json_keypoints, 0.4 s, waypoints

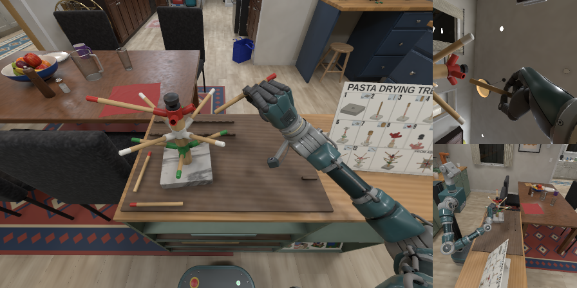R 484 -70 313, 67 71 23, -56 27 78, 1, tips 18 35 106, 19 56 108, 7 45 63, -10 43 56, -22 42 51. Base. Head 0 50. Camera 129 -5 534, 64 0 -77, 0 -100 0
{"arm": {"points": [404.1, -155.2, 285.5, 490.0, -73.0, 305.0, 478.3, -67.3, 321.3], "thumb": [17.6, 34.5, 105.9], "index": [18.6, 55.9, 107.6], "middle": [6.5, 44.7, 63.1], "ring": [-10.4, 42.6, 56.0], "little": [-22.3, 41.6, 50.5]}, "base": [0.0, 0.0, 0.000], "head": [-0.001, 0.873]}

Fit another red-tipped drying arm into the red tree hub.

{"arm": {"points": [395.7, -103.0, 285.6, 489.6, -33.1, 313.5, 478.6, -27.3, 329.1], "thumb": [18.6, 38.5, 103.9], "index": [19.6, 50.9, 105.6], "middle": [6.5, 44.8, 63.1], "ring": [-10.7, 42.9, 56.4], "little": [-21.9, 41.6, 50.4]}, "head": [-0.003, 0.872]}
